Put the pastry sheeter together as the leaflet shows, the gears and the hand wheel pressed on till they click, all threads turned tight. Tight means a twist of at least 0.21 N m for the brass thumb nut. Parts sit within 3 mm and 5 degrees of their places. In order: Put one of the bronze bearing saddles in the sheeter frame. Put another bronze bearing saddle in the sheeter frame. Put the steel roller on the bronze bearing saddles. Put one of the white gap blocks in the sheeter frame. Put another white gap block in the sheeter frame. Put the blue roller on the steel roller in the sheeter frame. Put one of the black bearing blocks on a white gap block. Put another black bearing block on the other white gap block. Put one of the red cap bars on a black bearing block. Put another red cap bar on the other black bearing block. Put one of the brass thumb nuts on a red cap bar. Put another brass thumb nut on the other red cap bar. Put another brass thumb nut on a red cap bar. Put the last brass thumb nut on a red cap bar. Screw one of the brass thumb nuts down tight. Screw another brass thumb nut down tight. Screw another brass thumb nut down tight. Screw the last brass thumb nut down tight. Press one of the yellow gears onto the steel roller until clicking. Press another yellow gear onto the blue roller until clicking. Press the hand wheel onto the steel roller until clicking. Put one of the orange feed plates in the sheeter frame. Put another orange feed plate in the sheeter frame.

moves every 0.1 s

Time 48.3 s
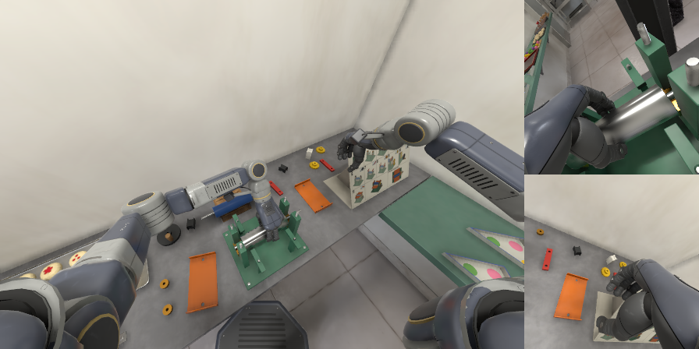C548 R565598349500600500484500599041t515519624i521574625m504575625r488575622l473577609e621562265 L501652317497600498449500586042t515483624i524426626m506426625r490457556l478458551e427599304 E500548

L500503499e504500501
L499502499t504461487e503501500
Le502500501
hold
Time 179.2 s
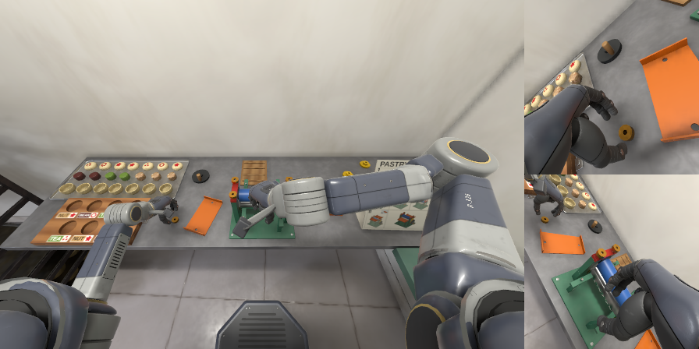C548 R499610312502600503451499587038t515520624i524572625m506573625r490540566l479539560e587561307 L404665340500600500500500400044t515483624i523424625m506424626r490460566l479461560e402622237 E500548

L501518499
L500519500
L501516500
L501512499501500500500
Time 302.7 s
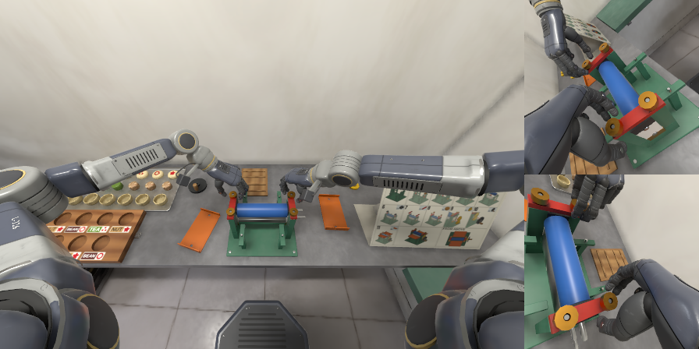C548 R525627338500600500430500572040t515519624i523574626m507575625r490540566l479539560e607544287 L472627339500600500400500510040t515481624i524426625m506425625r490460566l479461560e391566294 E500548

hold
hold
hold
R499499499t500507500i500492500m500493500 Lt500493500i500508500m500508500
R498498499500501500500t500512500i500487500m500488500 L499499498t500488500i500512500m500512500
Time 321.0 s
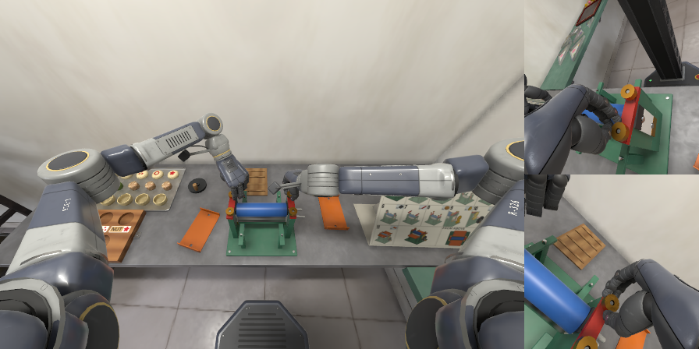C548 R523627339500600500485500599017t509531623i524560625m507566625r490543556l478542551e601553296 L474626339502600500438501578000t505448617i524441626m507442627r490460564l478461558e408567308 E500548

hold
Rt516530487i497487495m498480491
hold
Rt516529488m499481491 Lt509517507
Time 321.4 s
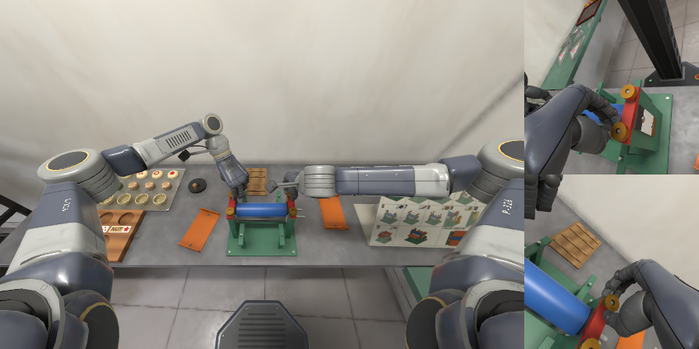C548 R523627339500600500489500599016t510532623i525560625m505565625r490543556l478542551e600554297 L474626339501600500438501578000t505448617i524441626m507442627r490460564l478461558e408567308 E500548

Rt508514496i498494498m501491497 Lt508519508i500501500m500501499l501500501
Rt499500500i499500500m501501500 Lt507525508i500494500m500493499r500500501
Rt499498500i499502500m501502500 Lt508531508i501487500m500486499r500500502l500500502
R500500501500500500500t499497500i499503500m500503500 L492503502500498502500t508532507i500486499m500486499
Rt500496500i499503500m500503500e501496499 L491504502500497502500t510537507l500500501
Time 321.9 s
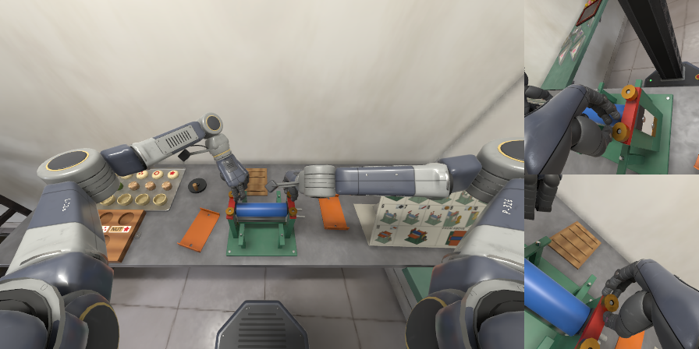C548 R523626339500600501489499599022t509529623i525563625m507568626r490543556l478542551e600554297 L474625339501600500437501578008t506454617i525430626m507430626r490460566l479461559e408567308 E500548

Rt502491500i500509500m500508500r500498502l500499502 Lt512539507
R498500499499499499500t504491501i499512500m500506500r500499504l501498503 Lt516536505
Rt505493501i499510500r500497505l501498506 L498503499500499500500t508514501
Rt505496501i499504500r500499506l500500504 L500499498t500495500
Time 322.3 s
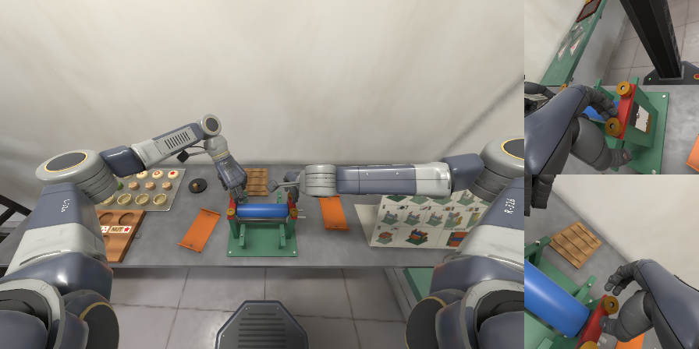C548 R524627339501600500489500599040t512520624i524574625m506575626r490541559l479540554e601552296 L473627339500600500436500577052t520494624i524425625m507426625r490460566l479461560e408567306 E500548

Rt504498501l500499503 Lt496488500i499500500
Rt502499500i500499500r500500504l500500502 Lt496489500
Rt500501500
Rr500500502l500500502 Lt499499500m500501500
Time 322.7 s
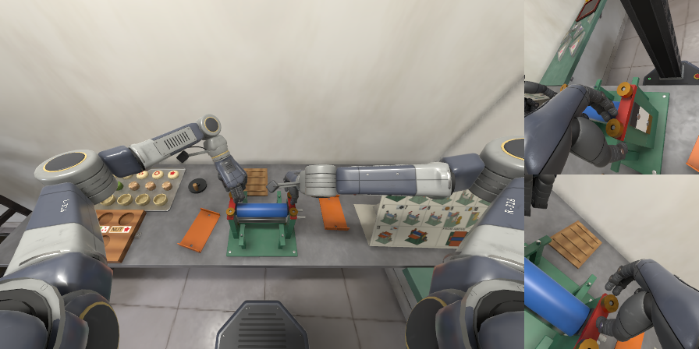C548 R523627339500600500489500599041t515518624i524575625m506575626r490540565l478540558e600552296 L472627340500600500435500576041t516482624i523425625m507426625r490460566l479461560e407567307 E500548

Lt499493500i500509500m500509500
Rr500500501 Lt499489500i500511500m500512500
Lt500488500i500512500m500512500
L500499498500501500500t500489500m500501500
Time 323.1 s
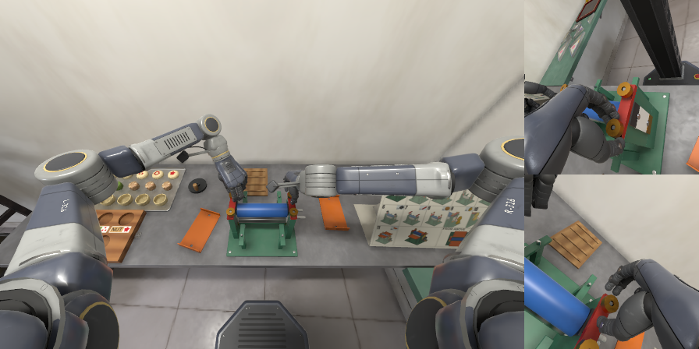C548 R524627339500600500489500599041t515519624i524574625m506575626r490540566l478540559e601552296 L473627339500600500436500576023t515473624i524434626m507435626r490460566l479461560e407567307 E500548

L499499499500503500500t501499499i500502499m499503498
L499500500500505500500t502486495i499507497m499509496r500500498l500500498
L500500500500508500500t502479492i498511496m499514494r500500497
L500499499501511500500m500512495l501500497
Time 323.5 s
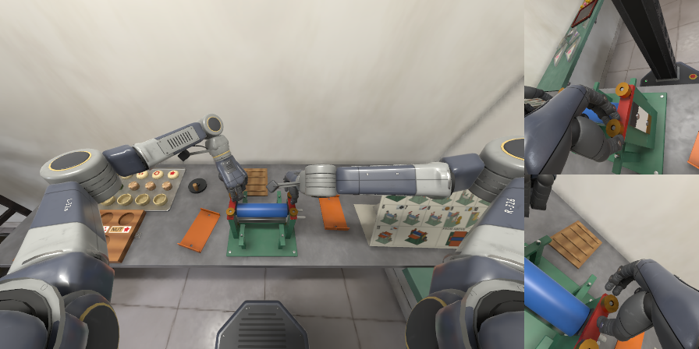C548 R524627339500600500489501599040t515519624i524574625m506575626r490540566l478540559e601552296 L473627339500600500440500580020t516470624i524435625m506436625r490460565l479461559e409568308 E500548

L500499499501513500500t501479493i498513496m500513495r500500497
L499499499500513500500t500477492i498514496m500513495r500500497l501499497e513496507
L499499499500513500500t500474490i498516495m499515494
L499499499500513500500t499471488i498517494m499516493r500500497l500500498
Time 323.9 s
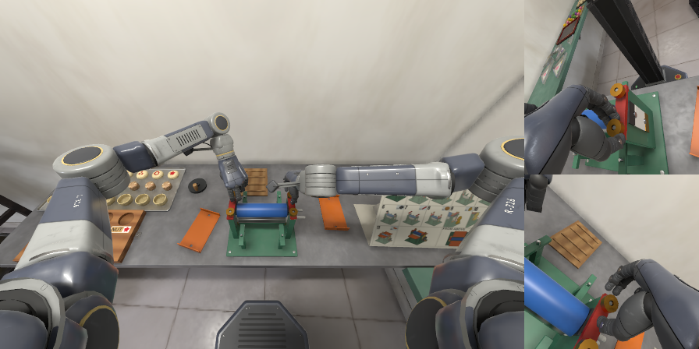C548 R523627339500600500489500599040t515519624i524574625m506575626r490540566l478540559e600552296 L473627339500600500458500591018t519470624i523436625m506437625r491460561l479460555e414566310 E500548

L499499499500510500500t498469487i498517494m499516493r499500497l500500498
L499499499500505500500l500500498
Lt496470487r500499497l500499498
Rt501500500
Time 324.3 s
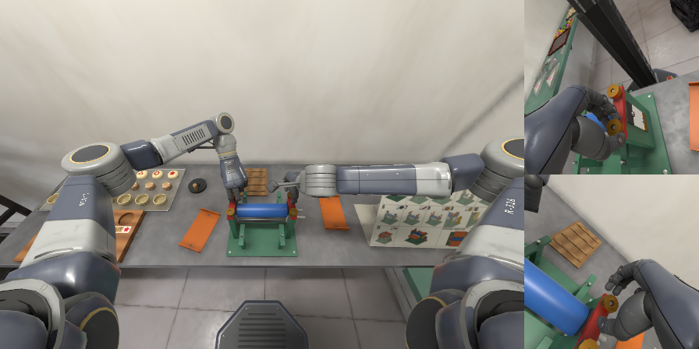C548 R523627339500600500489501599040t515519624i524574625m506575626r490540566l478540559e600552296 L473627339500600500466500594016t520469624i524436625m504438625r490460558l479460552e416566311 E500548

hold
L499499499501504500500t495471487r499499499l500499499
L499499499501510500500
L500499499500513500500
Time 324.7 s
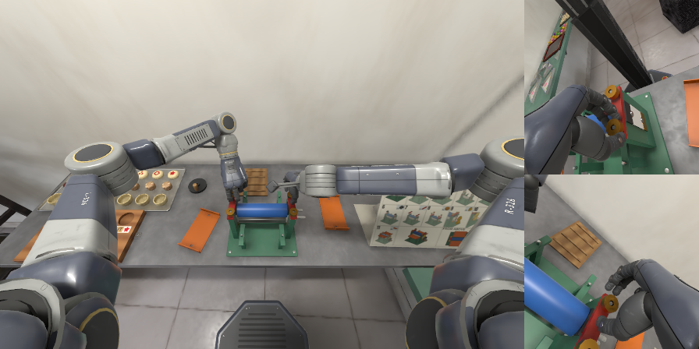C548 R524627339500600500489500599040t515519624i524574625m506575626r490540566l478540559e600552296 L473627340501600501475500597016t520468624i524436625m504438625r490459557l478459551e417566312 E500548

L500499499500514500500t493471487i497517494m502516492r500498499
L500499499500515500500e515494506
L500499499500515501500
L500499500501511501500t490471487m499515493
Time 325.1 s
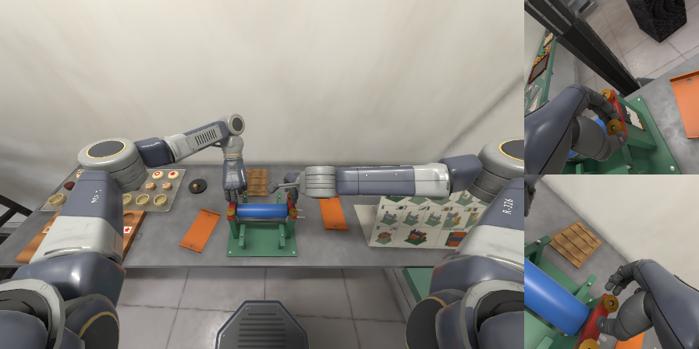C548 R523628339500600500489500599040t515519624i524574625m506575626r490540566l478540559e600553296 L473628339500600500495500600016t523469624i524436625m507438625r490457556l478458551e422566314 E500548

L500499500501505500500
Rt499500500 Lt487471487
hold
Lt489472487i498517494
Lt493487495i499508497m501507497
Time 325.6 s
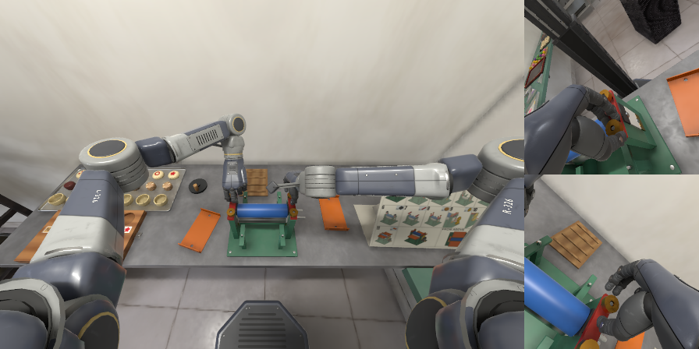C548 R524628339501600500489500599040t515519624i524574625m506575626r490540566l478540559e601553296 L473628340500600500497500600016t521468623i524436625m505438625r490457556l478458551e423565314 E500548

Lt501500500i499500500m501500500
Lt500502500i499498500m500499500
L500499499500500500500t500503500i499497500m500498500
L500499499500499500500t499504500i500497500m500497500
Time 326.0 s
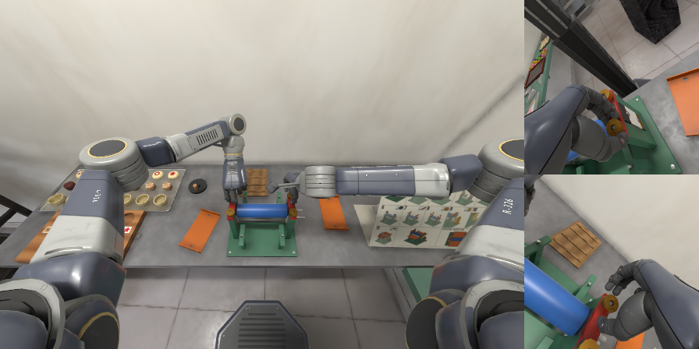C548 R523628339500600500489500599040t515519624i524574625m506575626r490540566l478540559e600553296 L473627340500600500497500600022t523471623i523433625m505435625r490457556l478458551e423565314 E500548

Lt497509501i500492500m500491500r500502502l500501501
Lt495510501i500492500m501489500r500501504l501503503
Lt494507501i500495500m501492500r500503505l500502505
L500500499500499500500m501497500r500501506l500501503
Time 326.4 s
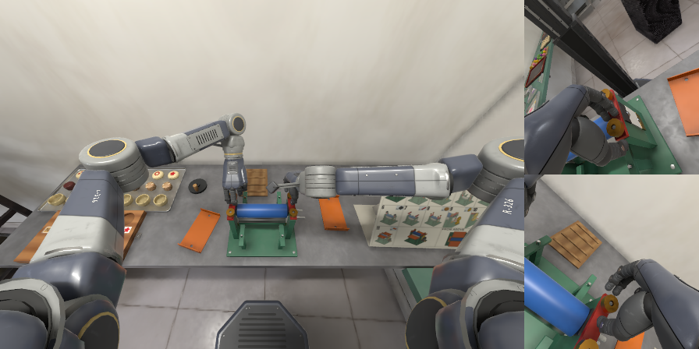C548 R524628339500600500489500599040t515519624i524574625m506575626r490540566l478540559e600553296 L473627340500600500496500600040t518480625i524425626m506425625r490459560l478461555e423565314 E500548

Lt497501500l500500502
Lr500500504l501500502
hold
Rt500499500i500501500 L499499498t499500500r500500502
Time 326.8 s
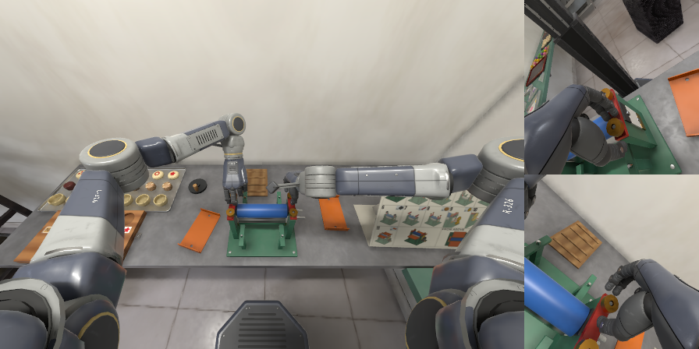C548 R524628339500600500489500599040t515519624i524574625m506575626r490540566l478540559e600553296 L473628340500600500495500600040t516481624i524425626m506425625r490460565l479461557e423565314 E500548

R500492499t501495500i500504500m500504499 L499495498l500500502
R500482499t501494500 L499489499r500500501
R504472501501501500500t500496500m500503500 L500484499l500500502
R510465506501504500500t500499500 L500483498
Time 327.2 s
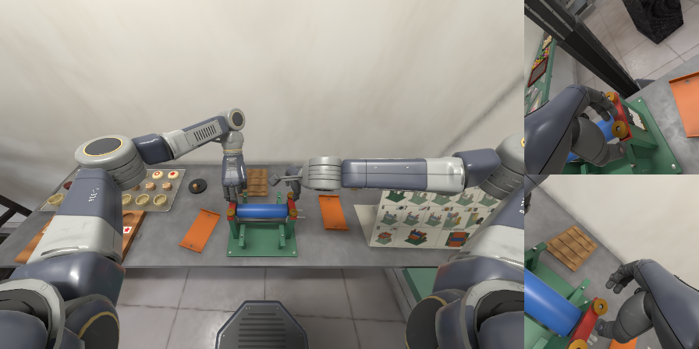C548 R525619339500600500490500599049t515514624i524578625m506579625r490540566l478540559e602549294 L473623340500600500495500600040t515481625i524425626m506425625r490460566l479461559e423564314 E500548

R523475515500510500500e508484487 L500488498
R538496526500517500500e510495488 Le501495501
R547513533500520500500e509508492 L500499499
R549521535500521500500e507515497
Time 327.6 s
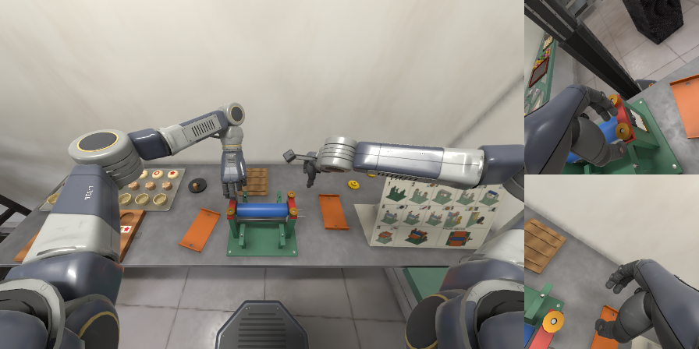C548 R542617351500600500515500599049t515515624i524578625m506579626r490540566l478540559e605546290 L473619340500600500495500600040t515481625i524425626m506425625r490460566l479461559e422561314 E500548

R549525534500522500500e503518501
R549525534501521500500e502519502
R548524533501521500500e498517505
R548524533501521500500
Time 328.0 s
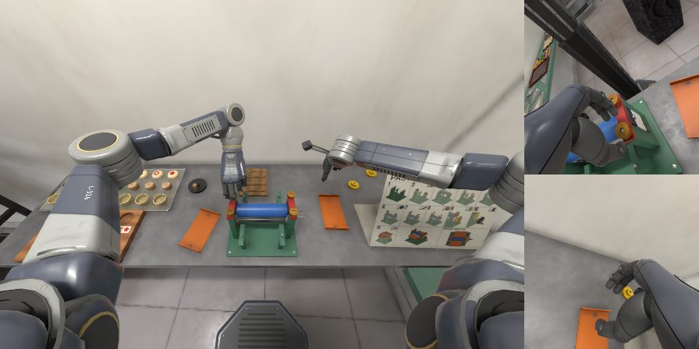C548 R563628366499600500546500589049t515515624i524578625m506579626r490540566l478540559e607553290 L473619339500600500495500600040t515481625i524425626m506425625r490460566l479461559e422560314 E500548

R547524534500521499500
R547524534500521499500e488521515
R547524534501521500500e484521516
R547524533501521500500e479524519
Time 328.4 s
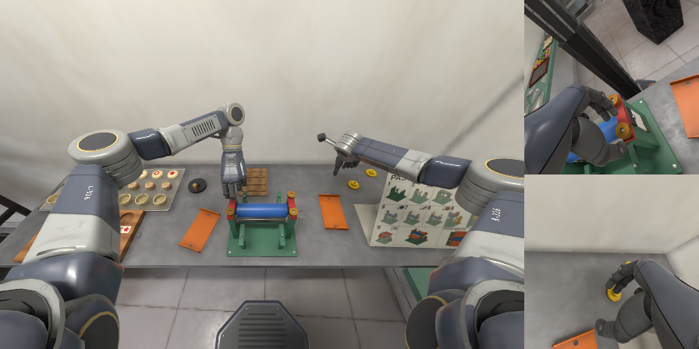C548 R585640381499600500572501570049t515515624i524578625m506579626r490540566l478540559e602562295 L473620339500600500495500600040t515481625i524425626m506425625r490460566l479461559e422561313 E500548

R543522530501519499500e474523521
R538519527501517499500
R533517518501513499500
R530516506501508499500
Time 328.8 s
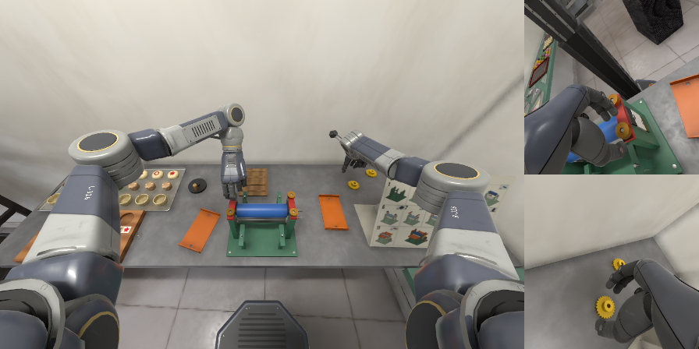C548 R600648391500600500585500553049t515515624i524578625m506579626r490540566l478540559e592572302 L473620339500600500495500600040t515481625i524425626m506425625r490460566l479461559e422561313 E500548

R529514495501504500500
R529514487501502500500
R523516486
R512518490
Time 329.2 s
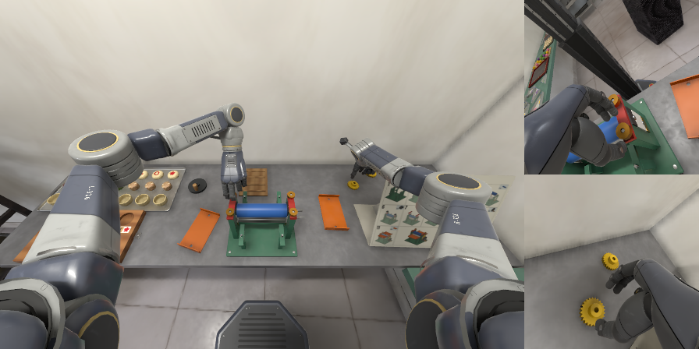C548 R612655388500600500587500549049t515515624i524578625m506579626r490540566l478540559e595577299 L473620339500600500495500600040t515481625i524425626m506425625r490460566l479461559e422561314 E500548

R505513495
R501505498
hold
hold
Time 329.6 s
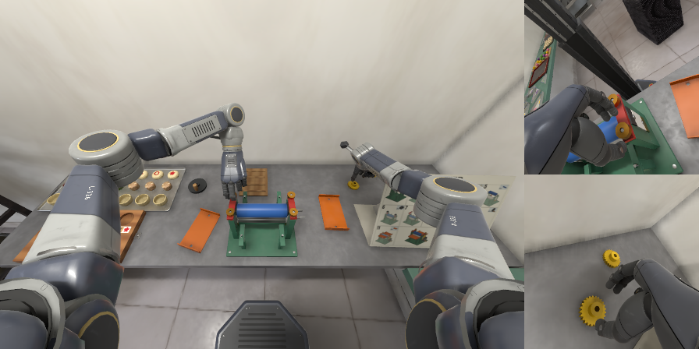C548 R614659387500600500587500549049t515515624i524578625m506579626r490540566l478540559e595579298 L473620339500600500495500600040t515481625i524425626m506425625r490460566l479461559e422561313 E500548

hold
hold
hold
R498497499e497497504
hold
